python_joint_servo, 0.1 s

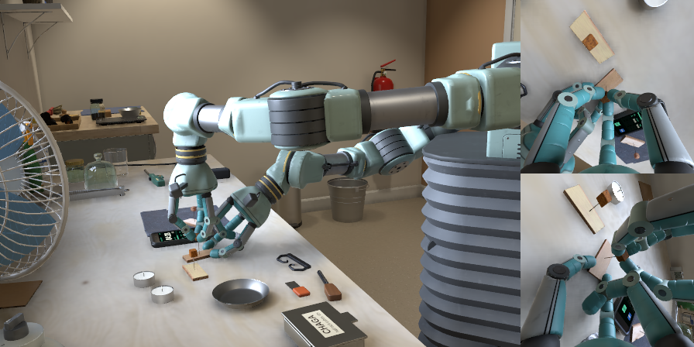R joints 59 -20 -68 53 40 -50 97, 604 320 24, 55 61 -57, 84 -36 41, 29, tips 0 -28 148, -18 -10 95, -18 9 152. L joints 87 39 -89 62 -125 105 35, 616 347 51, 0 1 -100, 70 71 1, 7, tips 0 9 144, 12 -6 146, -12 -5 146. Torso joints 257. Camera 17 1154 407, 47 -85 -23, -88 -47 -4
right.servo_j([1.022, -0.345, -1.178, 0.922, 0.695, -0.874, 1.695])
right.gripper.move(0.029)
right.move_thumb(0.000, -0.028, 0.148)
right.move_index(-0.018, -0.010, 0.095)
right.move_middle(-0.018, 0.009, 0.152)
left.servo_j([1.511, 0.680, -1.561, 1.074, -2.189, 1.838, 0.606])
left.gripper.move(0.007)
left.move_thumb(0.000, 0.009, 0.144)
left.move_index(0.012, -0.006, 0.146)
left.move_middle(-0.012, -0.005, 0.146)
torso.move(0.257)

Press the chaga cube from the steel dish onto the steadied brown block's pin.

right.servo_j([1.020, -0.348, -1.180, 0.912, 0.695, -0.870, 1.692])
right.move_thumb(0.001, -0.028, 0.148)
right.move_middle(-0.020, 0.002, 0.151)
left.servo_j([1.511, 0.679, -1.561, 1.072, -2.188, 1.838, 0.605])
left.gripper.move(0.000)
left.move_thumb(0.000, 0.008, 0.143)
left.move_index(-0.001, -0.004, 0.140)
left.move_middle(0.000, -0.004, 0.141)
